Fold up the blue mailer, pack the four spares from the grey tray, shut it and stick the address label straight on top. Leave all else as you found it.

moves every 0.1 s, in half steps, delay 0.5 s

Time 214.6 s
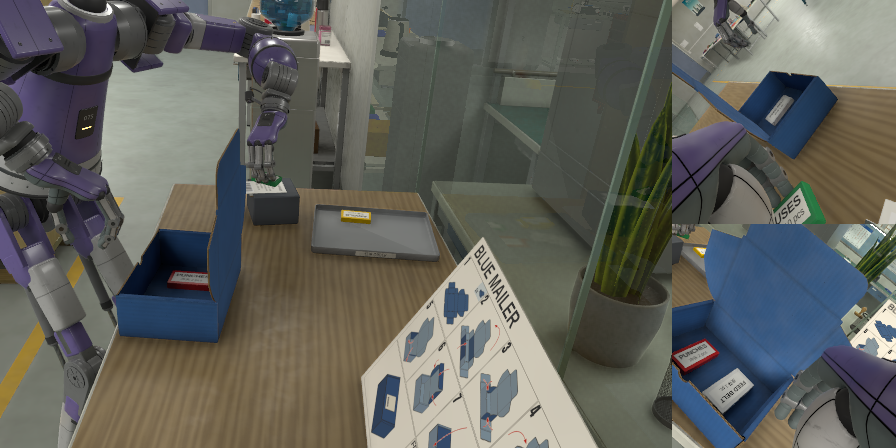C525 R416611463500600500598500522035t515522624i521572626m504571625r487572622e324538460 L470625574517598491532503595034t514480624i521431625m504431625r488437622e454567671

L477504375498484499500t500488498i500506498e529556361
L482504370496482499500t501487498i500507498m500505498e514550359
L486502369496482499500e502540360
L486502369496482501500e491530363
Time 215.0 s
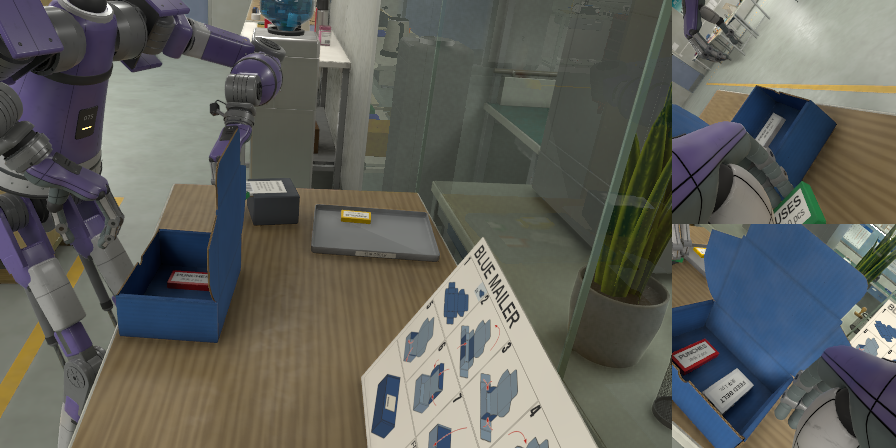C525 R416611463500600500598500522035t515522624i521572626m504571625r487572622e324538460 L454629553521597492533501594035t514481624i521431625m504431625r488437622e466582649

L486502369496482501500e481524368
L485502367496482499500e471516369
L486508377496484499500e465512383
L489518387496484499500e459508399
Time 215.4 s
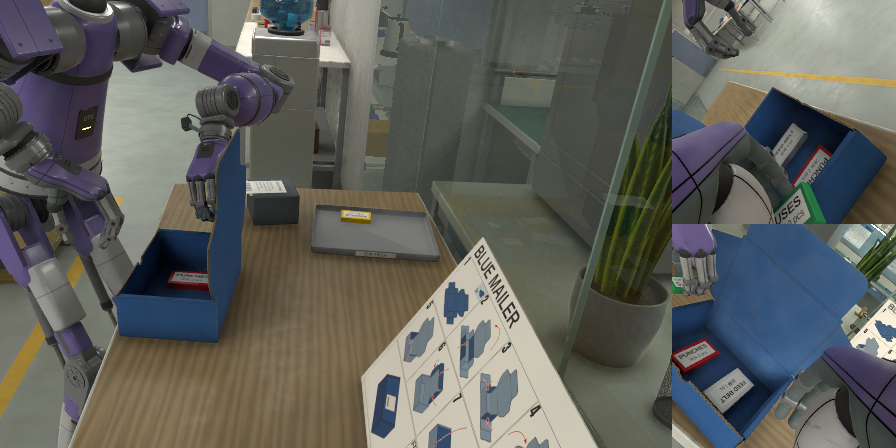C525 R416611463500600500598500522035t515522624i521572626m504571625r487572622e324538460 L450630527523597493521502598034t514481624i521431625m504431625r488437622e470592620

L493542415496488501500
L495564447498492501500
L500582477
L502586493
